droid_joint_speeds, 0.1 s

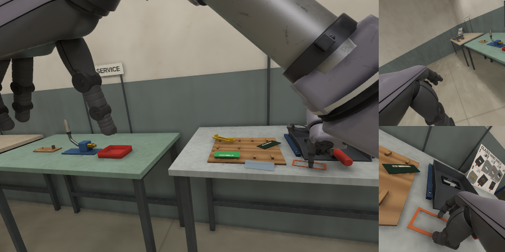R joints -10 9 89 -28 -83 106, 327 -440 10, 7 -1 -100, -15 -99 0, 19, tips 15 23 124, 23 70 125, 5 45 63, -12 43 56, -28 40 51. L joints 24 -13 111 -25 -87 21, 574 244 332, 23 -8 -97, -87 -46 -17, 96, tips 15 12 123, 26 -105 124, 5 -106 125, -16 -106 122, -40 -102 103. Torso joints 619. Base. Camera 321 342 371, 55 -79 -26, -83 -55 -10

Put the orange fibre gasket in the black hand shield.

[0.00, -0.01, -0.04, -0.01, 0.03, 0.02, 0.96, 0.000, 0.000, 0.000, 0.000, 0.000, 0.000, 0.000, 0.000, 0.000, 0.000, 0.000, 0.000, 0.000, 0.000, 0.000, 0.00, 0.00, 0.00, 0.00, 0.00, 0.00, 0.00, 0.000, 0.000, 0.000, 0.000, 0.000, 0.000, 0.000, 0.000, 0.000, 0.000, 0.000, 0.000, 0.000, 0.000, 0.000, 0.000, 0.000, 0.000, 0.00]
